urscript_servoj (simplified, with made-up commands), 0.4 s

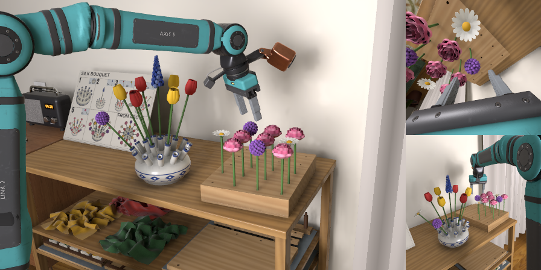R joints -48 4 96 -2 63 7, 536 520 222, 22 20 -96, -67 74 0, 66. Base. Camera 740 -611 570, -28 90 -34, 96 28 -6
servoj([-0.8399, 0.0746, 1.6776, -0.0324, 1.0912, 0.1198])
rq_move(102)
set_base([0.000, 0.000, 0.0000])

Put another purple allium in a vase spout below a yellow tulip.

servoj([-0.8399, 0.0792, 1.7059, -0.0332, 1.0597, 0.1213])
rq_move(125)
set_base([0.000, 0.000, 0.0002])
